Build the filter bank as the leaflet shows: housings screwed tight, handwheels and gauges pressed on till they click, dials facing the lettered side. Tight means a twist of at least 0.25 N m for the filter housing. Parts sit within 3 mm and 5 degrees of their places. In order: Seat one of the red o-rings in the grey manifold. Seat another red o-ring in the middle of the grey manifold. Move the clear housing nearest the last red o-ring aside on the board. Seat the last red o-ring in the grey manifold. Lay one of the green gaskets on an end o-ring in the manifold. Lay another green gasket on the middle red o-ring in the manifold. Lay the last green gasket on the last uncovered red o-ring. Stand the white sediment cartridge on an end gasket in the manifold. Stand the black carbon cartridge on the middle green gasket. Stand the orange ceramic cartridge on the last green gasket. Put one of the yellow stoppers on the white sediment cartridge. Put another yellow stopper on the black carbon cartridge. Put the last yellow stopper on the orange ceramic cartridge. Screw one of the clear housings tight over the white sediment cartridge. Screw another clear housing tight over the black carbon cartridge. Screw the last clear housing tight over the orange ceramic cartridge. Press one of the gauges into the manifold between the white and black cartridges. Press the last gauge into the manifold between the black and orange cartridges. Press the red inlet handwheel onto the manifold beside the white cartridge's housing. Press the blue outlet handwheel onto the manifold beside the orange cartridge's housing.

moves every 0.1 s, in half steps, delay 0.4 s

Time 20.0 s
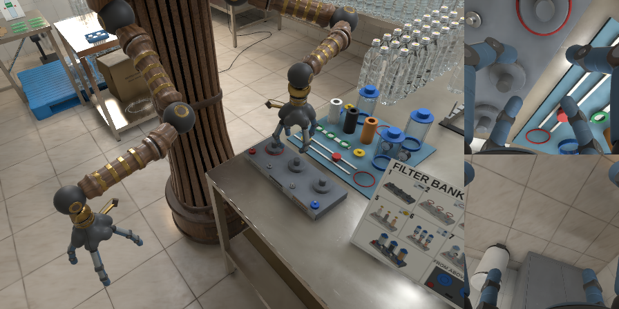C543 R381732386500600500526500404195t500390679i609500679m500609679r391500679e448655465 L552702478499600500466500594088t500554679i553500679m500446679r447500679e607625567

Lm500499500r499500500
Lt500508502i513500502m500492502r487500503
Lt500526505i540500503m500474504r462500503
Lt500544502i574500489m500459502r426500489
Lt500542498i568500483m500456498r432500483
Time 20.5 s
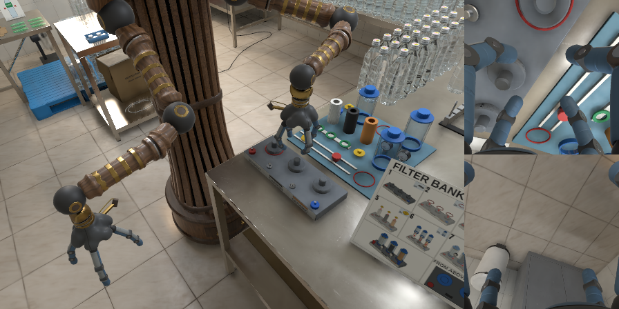C543 R380732386500600500526500404195t500390679i609500679m500609679r391500679e448654465 L553703477500600500466500594087t500554679i553500679m500447679r447500679e607625567

Lt500527496i544500482m500467495r454500482
Lt500515496i519500489r480500488
Lt500508498i513500491r488500491
Li510500492r490500492
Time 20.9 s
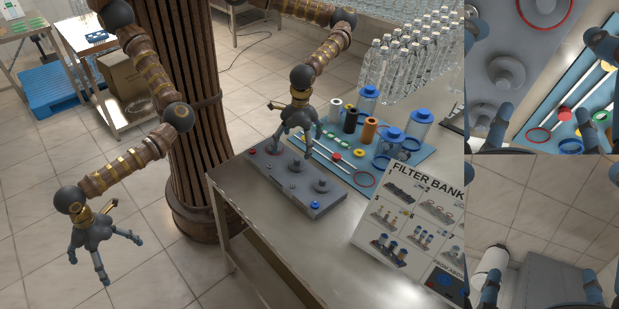C543 R380732386500600500526500404195t500390679i609500679m500609679r391500679e448654465 L553703477500600500466500594154t500589683i608500679m500415683r393500679e607625567

Lt500500499
Lt500493500m500503500
Lt500488500m500509500
Lt500487500m500512500
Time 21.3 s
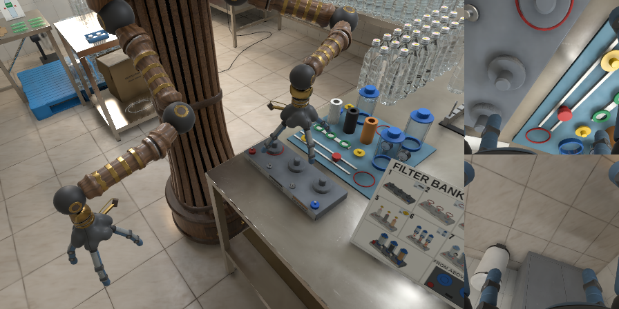C543 R380732386500600500526500404195t500390679i609500679m500609679r391500679e448654465 L553703477500600500466500594196t500611679i641500662m500391679r359500662e607625567

L498498501502498499500t500490500m500511500
Lt500494500m500511500
Lt500496500m500511500
Lt500495500m500511500
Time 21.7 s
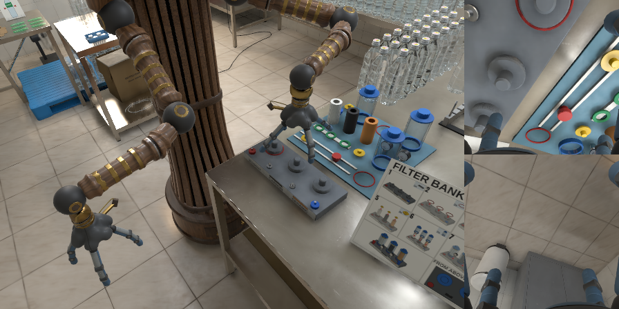C543 R380732386500600500526500404195t500390679i609500679m500609679r391500679e448654465 L553703477500600500466500594185t500601679i646500658m500397679r354500657e607625567

L499498503500498500500t500493500m500511500
Lt500492500m500512500
L497498502t500492500m500512500
Lt500492500m500512500
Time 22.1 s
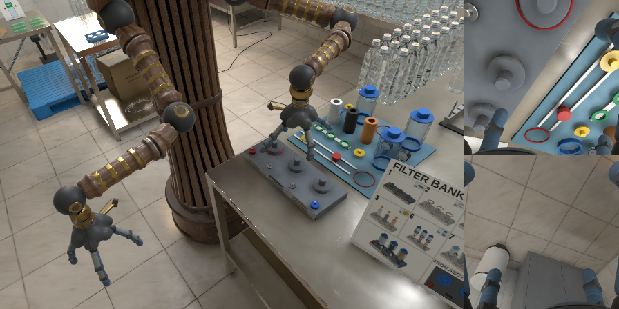C543 R380732386500600500526500404195t500390679i609500679m500609679r391500679e448654465 L553703477500600500465500594162t500592679i646500658m500411679r354500657e607625566

L498498501498498501500t500493500m500512500
Lt500492500m500512500
L498498501500498500500t500492500m500512500
Lt500492500m500512500
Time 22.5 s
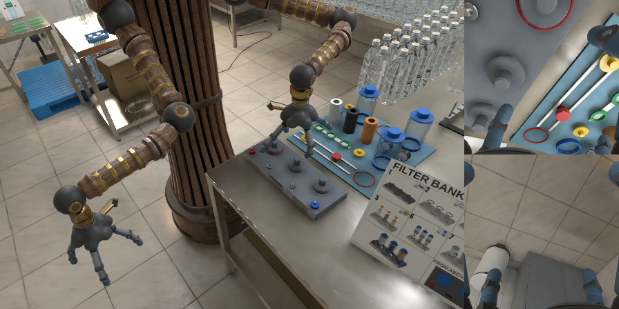C543 R380732386500600500526500404195t500390679i609500679m500609679r391500679e448654465 L553703478500600500464500593138t500583679i646500658m500425679r354500657e607625566

Lt500489500m500512500
L498498501499498498500t500488500m500512500
Lt500488500m500512495
L501496502500500500500t500488500m500513491
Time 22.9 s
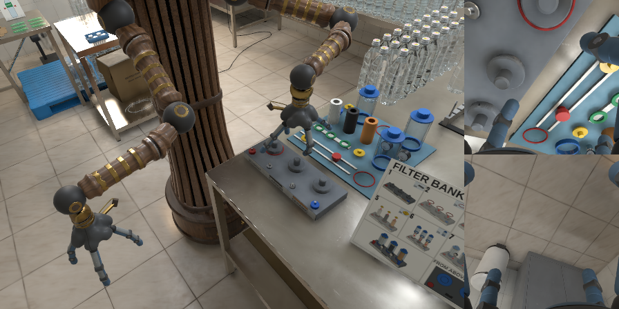C543 R380732386500600500526500404195t500390679i609500679m500609679r391500679e448654465 L553703477500600500463500593114t500573679i646500658m500440679r354500657e607625567

L510488494500508500500t500488500m500511489
L528480480500520500500t500488498m500512489
L557488459500534500500t500488492m500511492
L586504441500546500500t500489489m500510496e499474472
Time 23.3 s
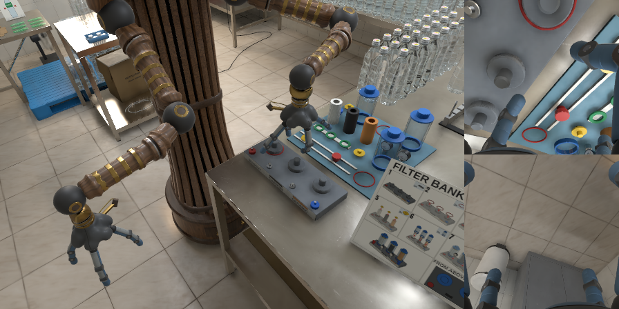C543 R380732386500600500526500404195t500390679i609500679m500609679r391500679e448654465 L553703477500600500462500592084t500558679i646500658m500455676r354500657e607625567

L600512430500550500500t500489487m500509498e495474463
L602512426499552498500t500488491m500511499
L605510426499552498500t500491496m500505500
L603512427499552498500t500493499m500505500
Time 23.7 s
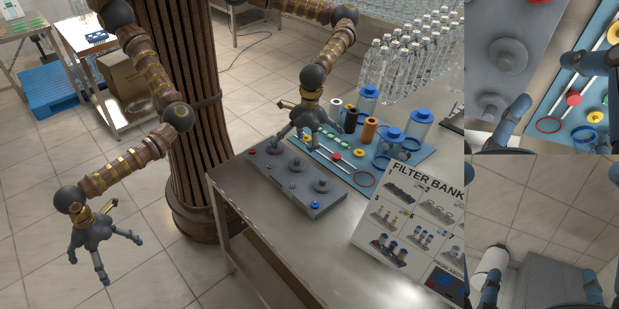C543 R380732386500600500526500404195t500390679i609500679m500609679r391500679e448654465 L563701471500600500481500598053t500542674i646500657m500470664r354500657e607622565

L593520434496556498500t500496500m500503500e478496443
L581528441496558498500t500496500e474502441
L570540451497542495500t500496500e470514446
L557558459t500494500e465530444
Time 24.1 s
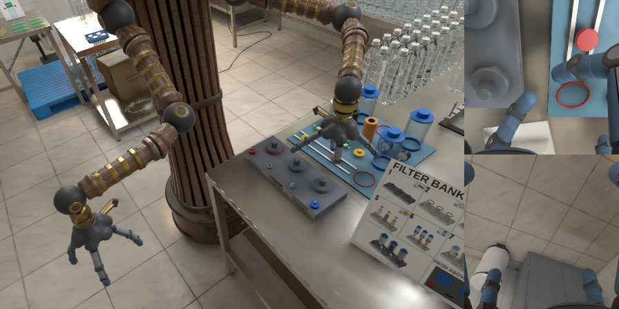C543 R381732386500600500526500404195t500390679i609500679m500609679r391500679e448655465 L586704454499600501521499598030t500529663i646500658m500479663r354500657e606618557

L537562476498502497500t500494500e468534457
L515556490t500499499i499500501m500502499r501500501e476532473
L502536499t500498499i501500500m500499500r499500500
Lm500500501
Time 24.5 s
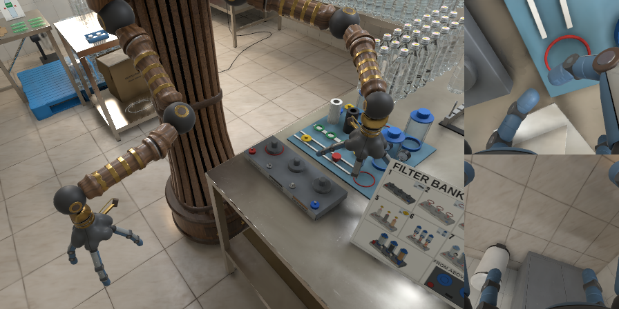C543 R380732386500600500526500404195t500390679i609500679m500609679r391500679e448655465 L604712442499600501554500584022t500523663i646500658m500482663r354500657e601618545

Lt500498500m500499500
Lr501500501
hold
hold
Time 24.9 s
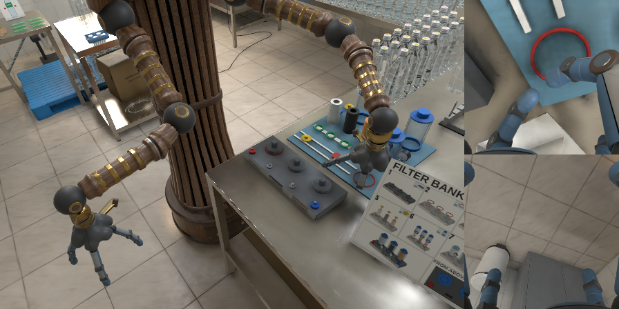C543 R380732386500600500526500404195t500390679i609500679m500609679r391500679e448655465 L608722439500600500554500584018t500519662i647500657m500482663r353500657e596624540

hold
L497498502
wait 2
L497504499
L497510499
L497516499
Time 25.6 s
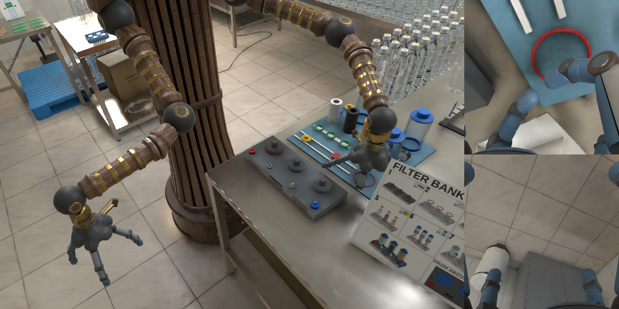C543 R380732386500600500526500404195t500390679i609500679m500609679r391500679e448655465 L608722439500600500554500584017t500518663i645500658m500482663r354500658e596624540

L498518501
L497518502
L498516504
L498510504
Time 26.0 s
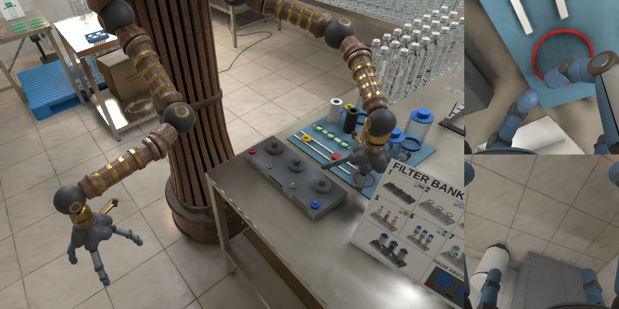C543 R380732386500600500526500404195t500390679i609500679m500609679r391500679e448655465 L608724439500600500554500584017t500518663i645500658m500482662r354500658e596625540

hold
Lm500500501
hold
Lt500498501m500502501
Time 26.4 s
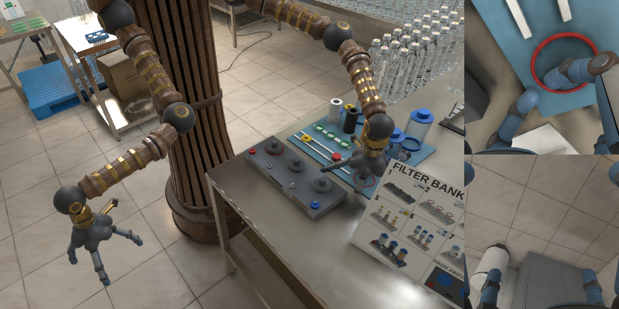C543 R380732386500600500526500404195t500390679i609500679m500609679r391500679e448655465 L608728439500600500554500584017t500518662i645500658m500482662r354500658e595628539

Lt500496501m500504501
Lt500495500m500505500
Lt500495500m500505500
Lt500495500m500505500
Lt500495500m500505500
Lt500495500m500505500
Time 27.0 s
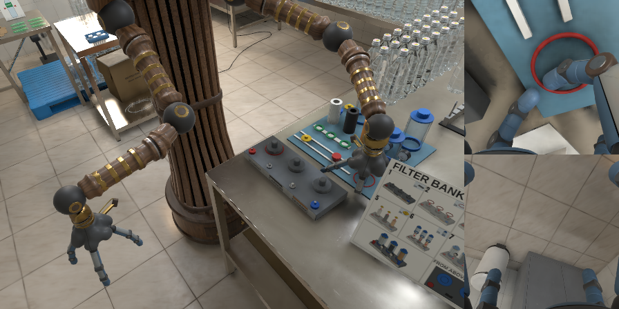C543 R380732386500600500526500404195t500390679i609500679m500609679r391500679e448655465 L608728439500600500554500584012t500515663i645500658m500484663r354500658e594628539

Lt500498500m500505500
Lt500498498i499500500m500504497r501500500
Lt500498496i497500502m500505495r503500503
Lt500495496i496500503m500506495r504500504
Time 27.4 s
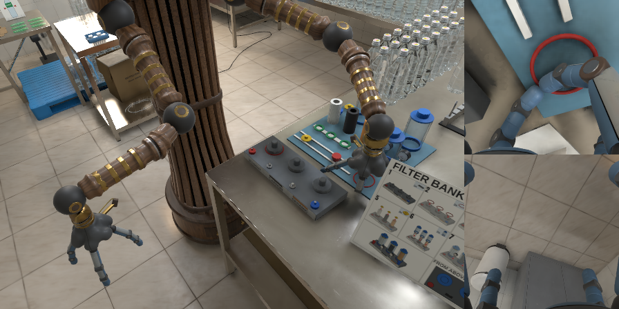C543 R380732386500600500526500404195t500390679i609500679m500609679r391500679e448655465 L608728439500600500554500584000t500509663i645500658m500489663r354500658e594628539

L499492503t500495498i499500501m500506497r508500506
L499480503i501500499r504500503
L498474501t500495497m500507496r502500501
L495472503i500500499m500507495r497500498
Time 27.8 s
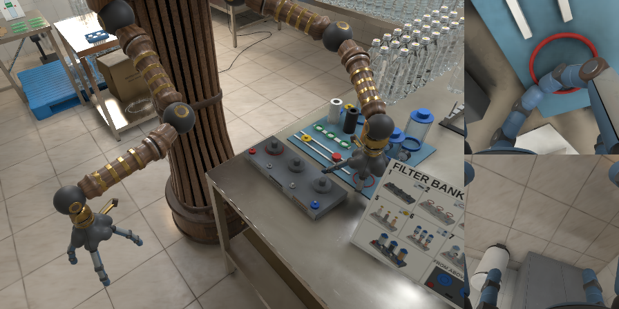C543 R380732386500600500526500404195t500390679i609500679m500609679r391500679e448655465 L608728439500600500554500584000t500509662i640500663m500491662r356500659e594628539

L490468511e507482503
L483464522500502500500t500495496i502500498r497500498
L463472550500512500500t500495495i503500498m500508494r499500499
L443484579501522502500e533496567
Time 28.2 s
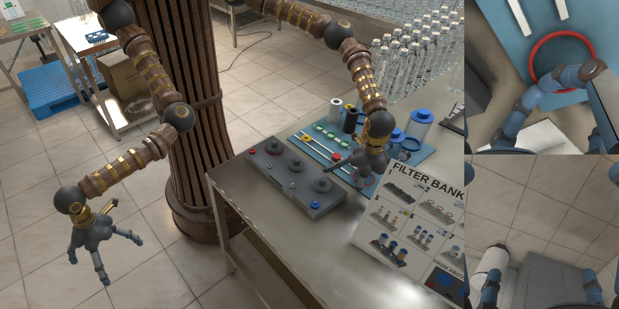C543 R380732386500600500526500404195t500390679i609500679m500609679r391500679e448655465 L608725439500600500554500584000t500508664i636500666m500491664r366500668e595626540

L432490595501524502500t500493495i503500498m500510493r502500501e534496576
L428490600501524502500t500493494i500500499m500510492r504500503e529496576
L425492602501526502500t500492494i498500501m500511492r507500504e524496572
L427494601503526501500t500492493i497500502m500512491r507500505
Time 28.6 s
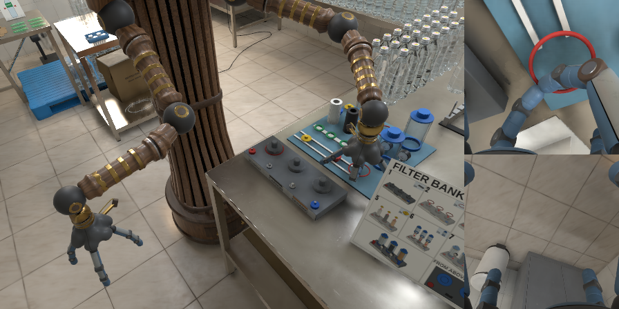C543 R380732386500600500526500404195t500390679i609500679m500609679r391500679e448655465 L602719446501600500559500581000t500508664i633500668m500491663r364500666e600623547

L430500594504526502500i492500505m500513490r506500504
L438510582502522503500t500491493r507500504
L459524555502514503500i493500504r504500502e502510525
L478532526i494500503r503500502
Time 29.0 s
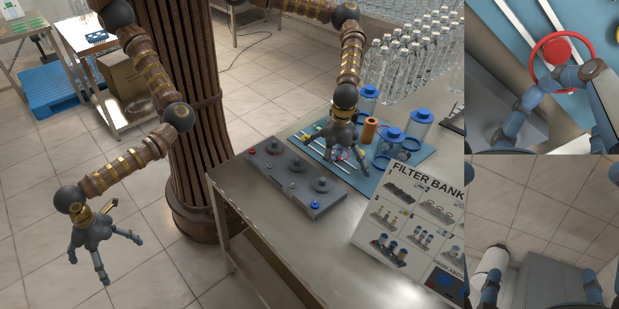C543 R380732386500600500526500404195t500390679i609500679m500609679r391500679e448655465 L586717468501600498573500568000t500508664i633500668m500491663r369500670e608621566

L491520508i494500503r504500502
L495506503t500494495i494500503m500509493r504500502
Lt500496496i495500502m500506495r502500501
Lr501500500
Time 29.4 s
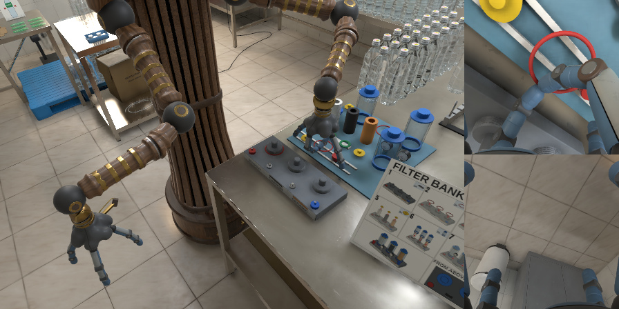C543 R380732386500600500526500404195t500390679i609500679m500609679r391500679e448654465 L575720483500600499582500558000t500508664i625500673m500491663r376500674e610622578

hold
Li501500500m500506496
L500504500r501500500
L502512499
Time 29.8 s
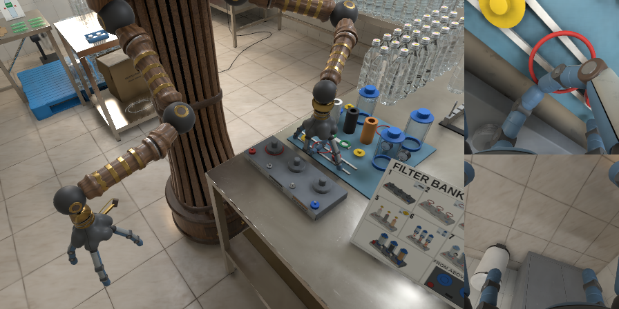C543 R381732386500600500526500404195t500390679i609500679m500609679r391500679e448654465 L575723483500600500582500558000t500508664i618500676m500491663r379500675e610623578

L502512499
L500506500
hold
L497498502499500498500
